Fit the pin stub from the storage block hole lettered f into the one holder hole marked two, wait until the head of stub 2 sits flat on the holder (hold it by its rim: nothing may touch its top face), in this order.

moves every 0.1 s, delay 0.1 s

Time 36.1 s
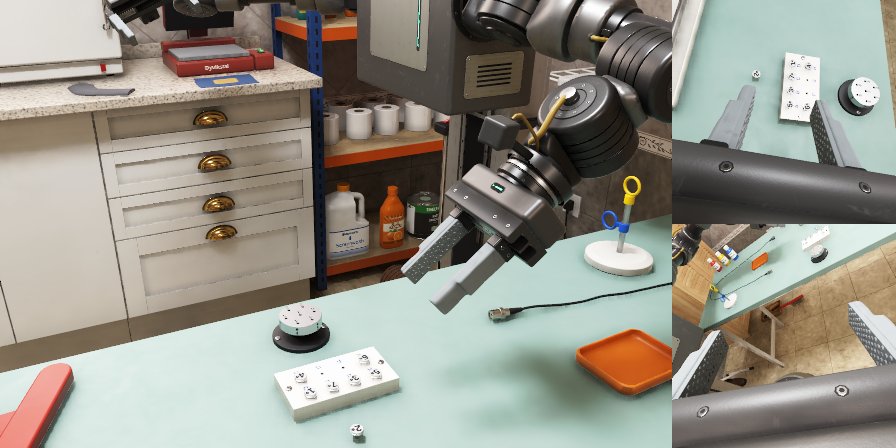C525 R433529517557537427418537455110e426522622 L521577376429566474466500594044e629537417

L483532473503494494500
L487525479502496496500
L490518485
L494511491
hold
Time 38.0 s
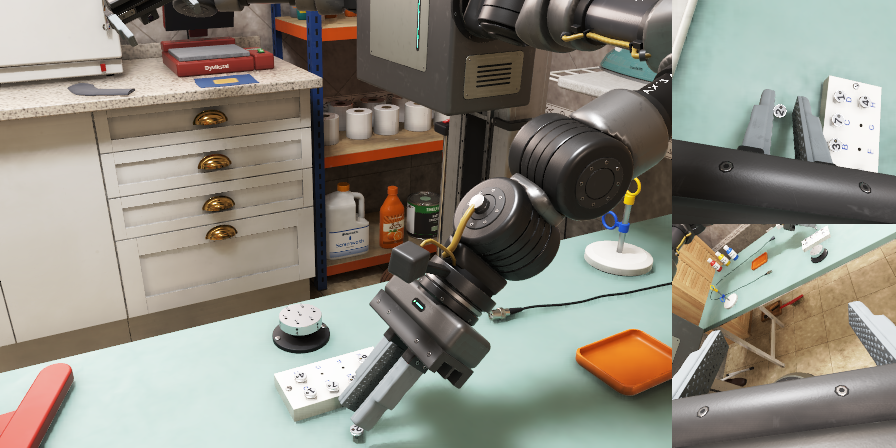C525 R433529517557537427419537455110e426522622 L505599361436572473460500592018e603524402

hold
hold
hold
hold
L500500500500500500482
L500500500
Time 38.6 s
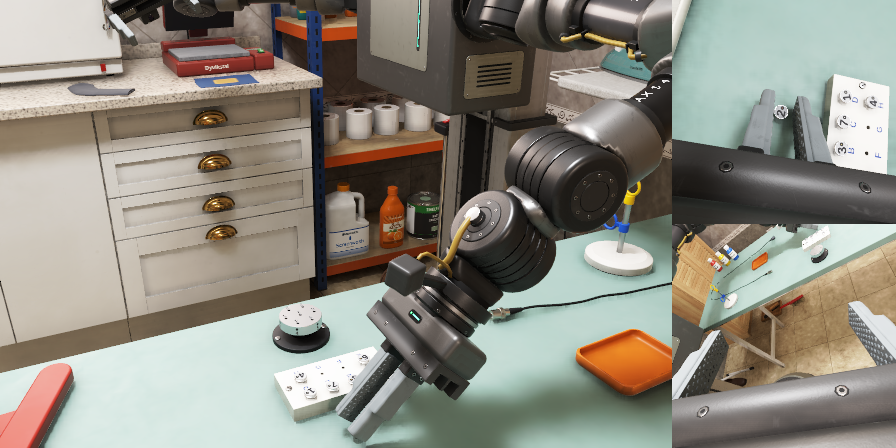C525 R433529517557537427419537455110e426522622 L505601361436572473460500592018e602523401

hold
hold
hold
hold
L500496500
L500489500
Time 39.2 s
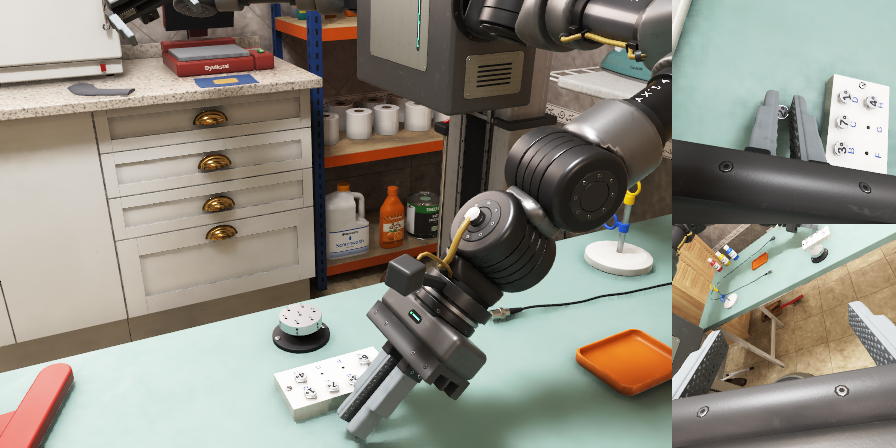C525 R433529517557537427419537455110e426522622 L505601361436572473460500592011e602523401

L500481502500499500500
L500475505
L498474512
L498479522500499500500
L496485533500498500500
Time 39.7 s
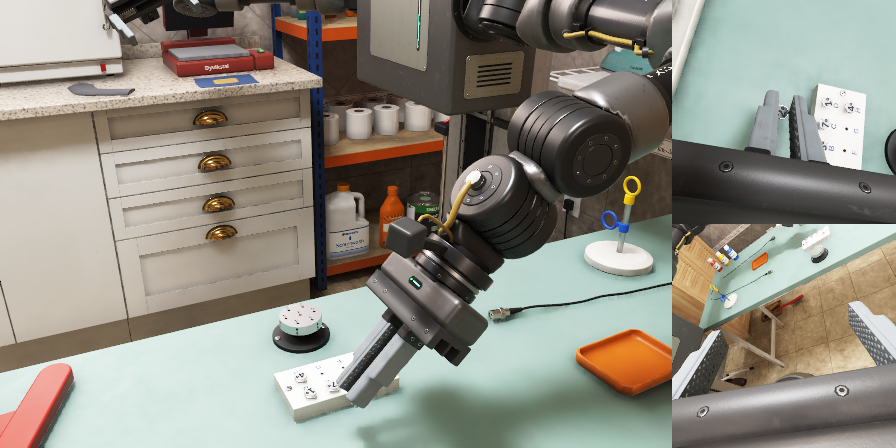C525 R433529517557537427419537455110e426522622 L505592363436572472459500591011e605524402

L496493543
L495498550500498499500
L495500552
L494500552500498500500
L495500551
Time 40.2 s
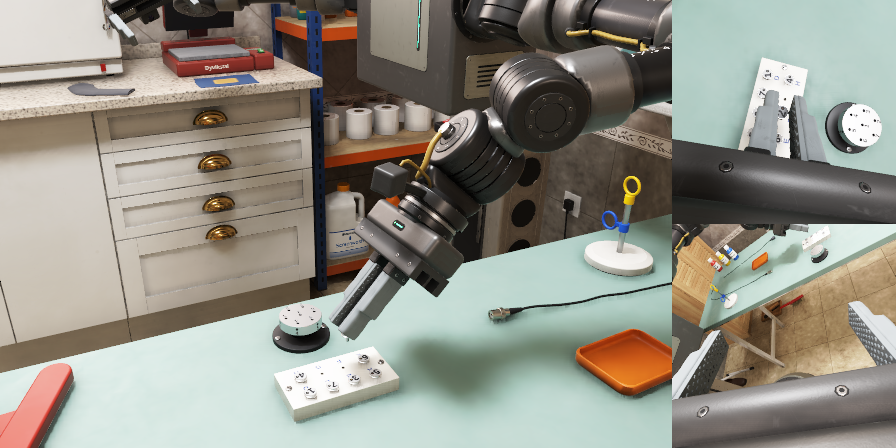C525 R434529517557537427419537455110e426522622 L503588384438572469456500590011e607524403

L496500546500499500500
L496500539500499500500
L497500530
L498500521
L499500512
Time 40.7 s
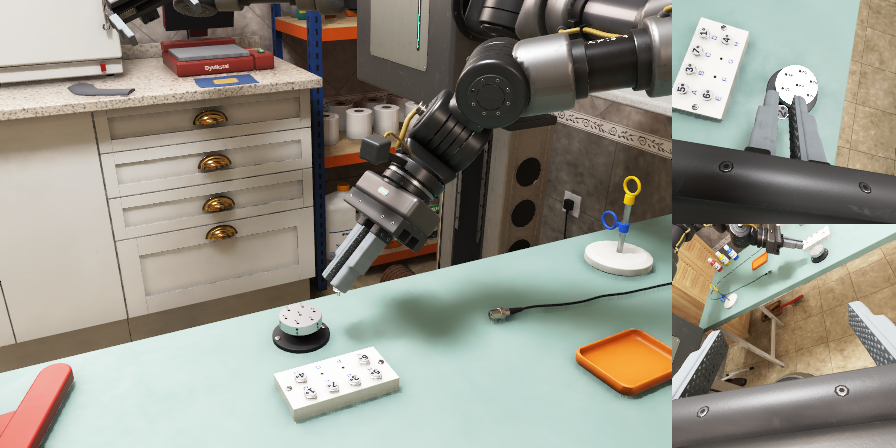C525 R433529517557537427419537455110e426522622 L501588405438571468454500589011e600522401

L500500506
L500500502
hold
L499500500500499500500
L500500500
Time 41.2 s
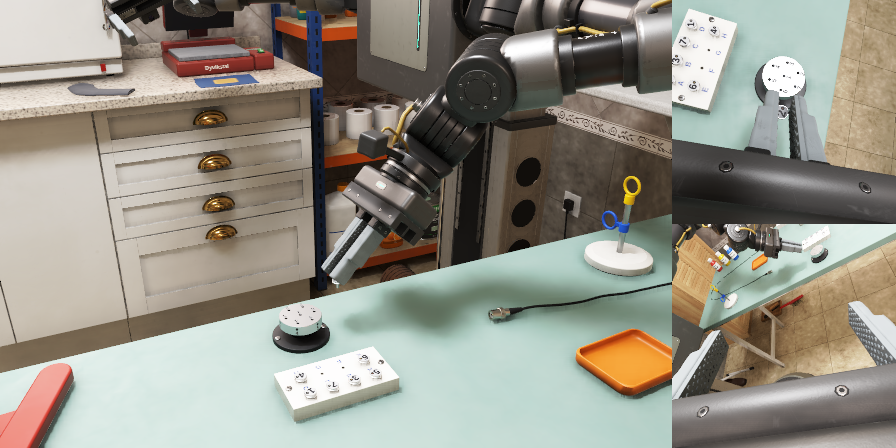C525 R433529517557537427419537455110e426522622 L501588408438572468454500589011e598521400

hold
hold
hold
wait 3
L492502498
L483503496
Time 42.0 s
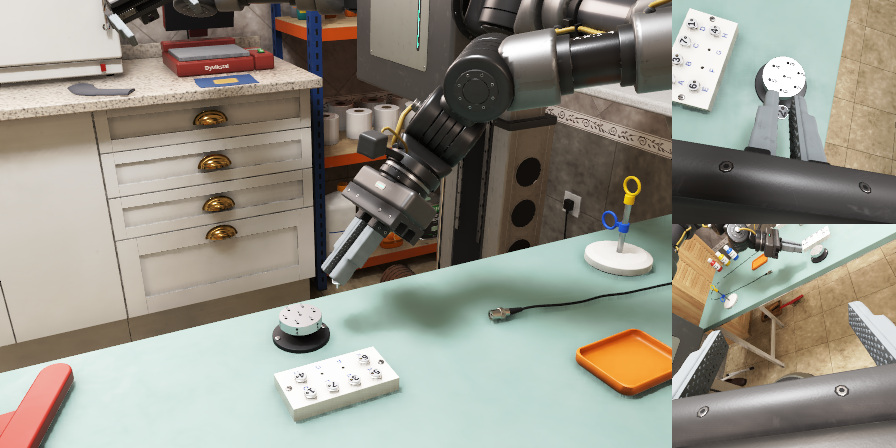C525 R433529517557537427419537455110e426522622 L501588408438572467453500589011e597521400

L472505493
L468505493
L473506494
L482506497
L492507498
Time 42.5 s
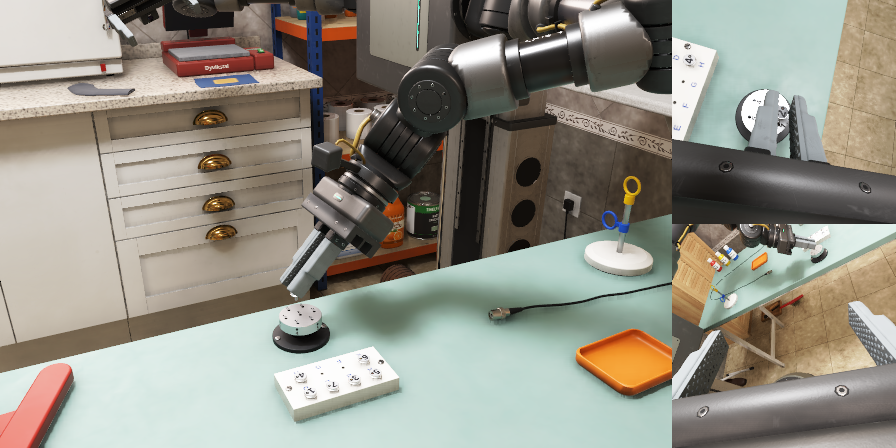C525 R433529517557537427419537455110e426522622 L488591405439572467453500588011e584518397

L497507499
hold
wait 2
L500500501
hold
hold
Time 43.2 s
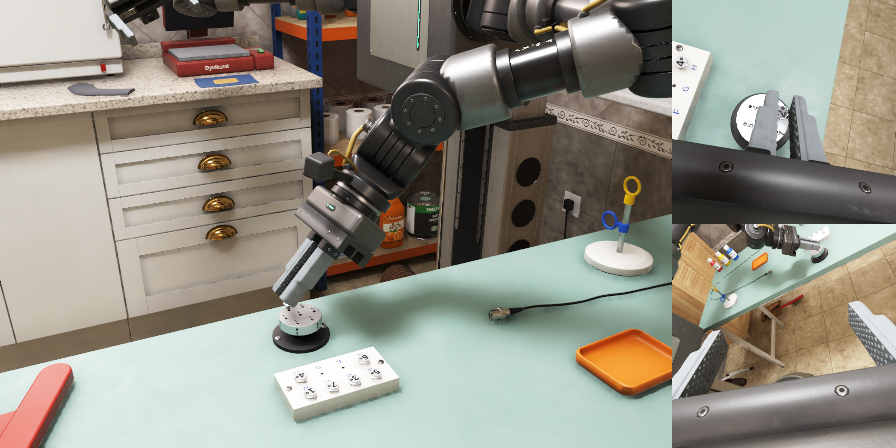C525 R433529517557537427419537455110e426522622 L486593405438572467454500589011e581519397

hold
L500501501
hold
L500502500
L500502500
L500502500
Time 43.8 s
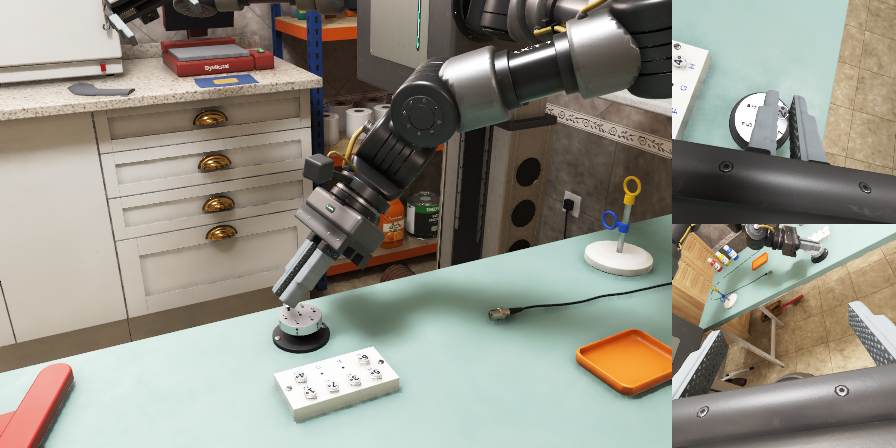C525 R433529517557537427419537455110e426522622 L486594405438572467454500589011e581519397

L500503500
hold
hold
hold
L500501500
L500502500
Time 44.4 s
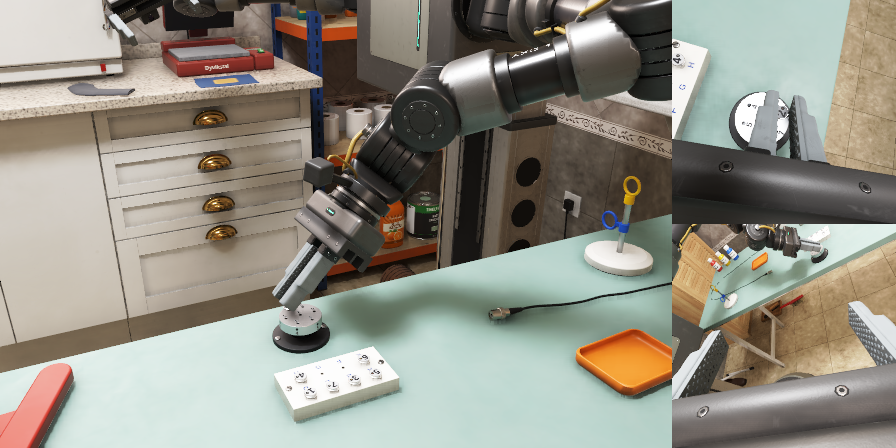C525 R433529517557537427419537455110e426522622 L486595405438572467454500589011e581519397

L500503500
L500503500
L500503500
L500502500
hold
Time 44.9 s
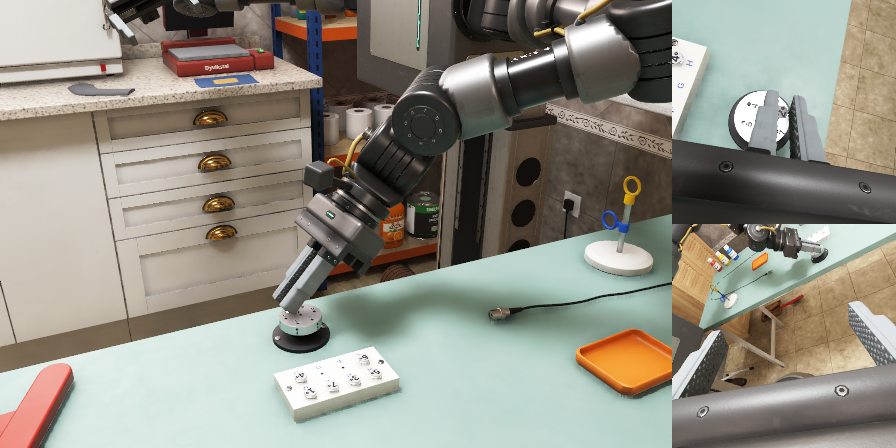C525 R433529517557537427419537455110e426522622 L486596405438571467454500589011e581520397

hold
L500502500501500499514
L500502500501500499507
hold
hold
L499499500
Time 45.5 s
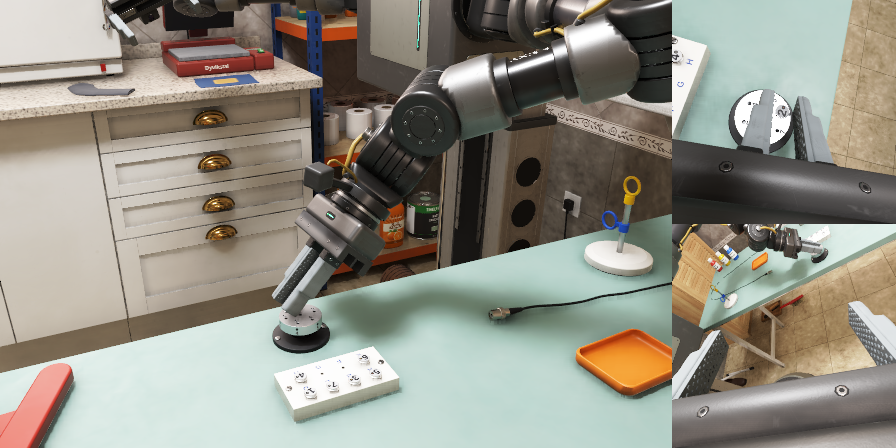C525 R434529517557537427419537455110e426522622 L486596405439572468453500588019e580520397

L500492500
L501484501
L507478504
L514476509
L523474512
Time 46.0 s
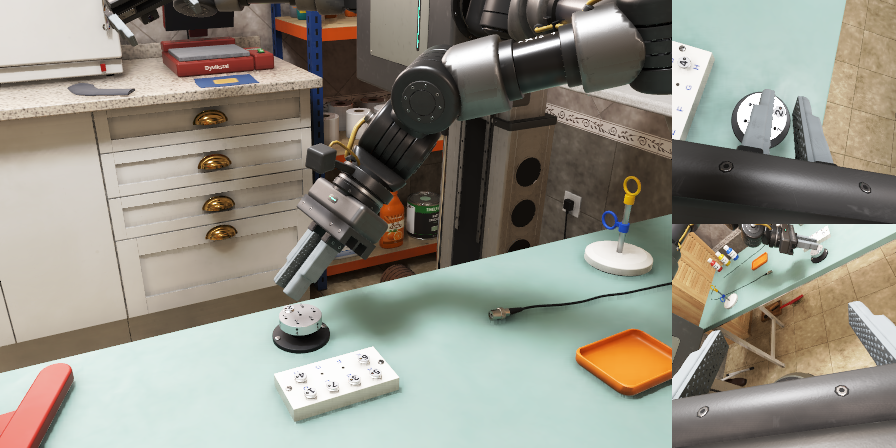C525 R433529517557537427419537455110e426522622 L488590406439572468454500589018e582518397

L528475515
L527479513
L520485510
L510492505500500500500
L503497502
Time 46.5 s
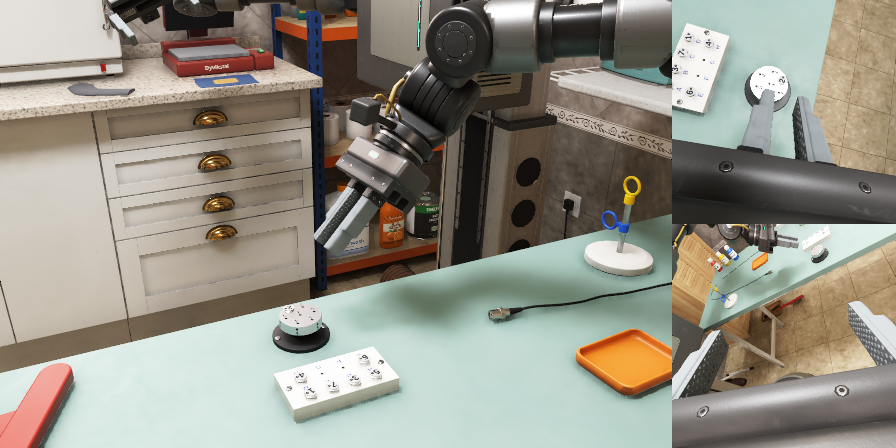C525 R434529517557537427419537455110e426522622 L499579412438572468454500589018e592517398

hold
hold
hold
hold
hold
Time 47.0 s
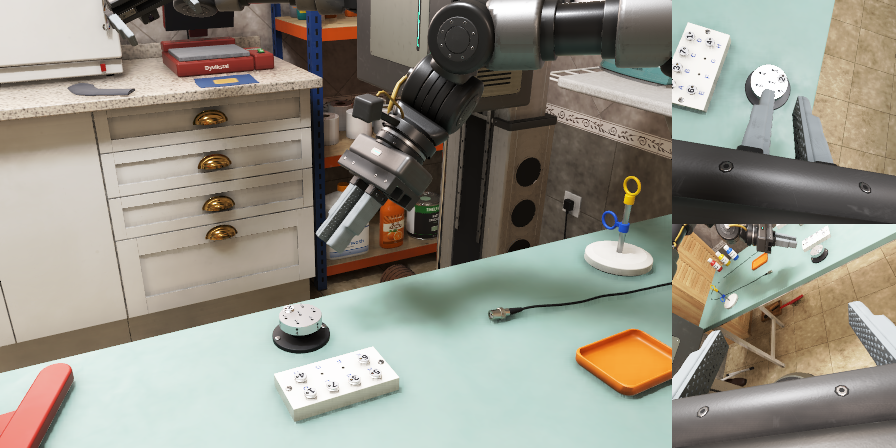C525 R433529517557537427419537455110e426522622 L500579412438572468454500589018e593517399

hold
hold
hold
hold
hold
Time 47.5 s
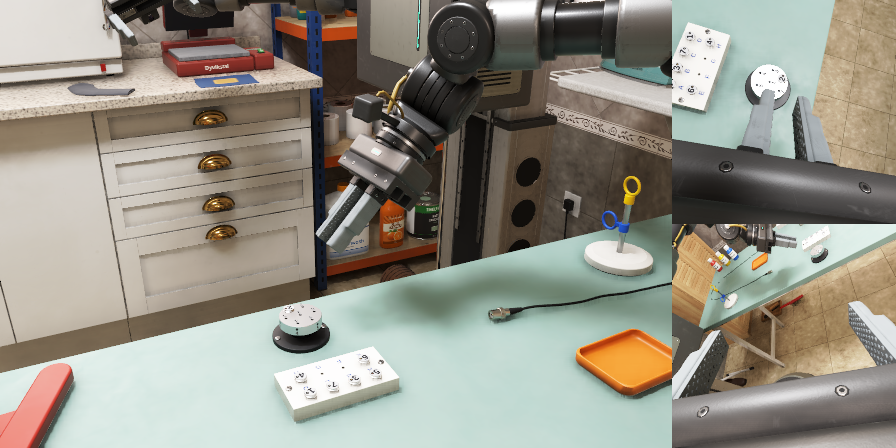C525 R433529517557537427419537455110e426522622 L500579412438572468454500589018e593517399

hold
hold
hold
hold
hold
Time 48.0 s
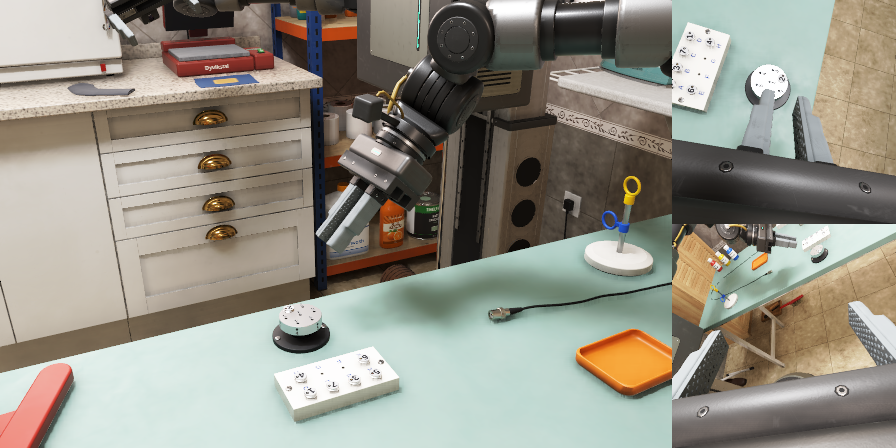C525 R433529517557537427419537455110e426522622 L500579412438572468454500589018e593517399

done
